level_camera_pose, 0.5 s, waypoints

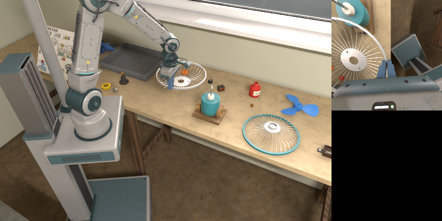R -12 770 1040, -1 100 0, -45 -1 -90, 4. Base. Camera 1753, -3 66 75, 100 5 0
R497693510499600500455499410004 B500500500

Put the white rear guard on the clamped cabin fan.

R518679499499600499426499433000
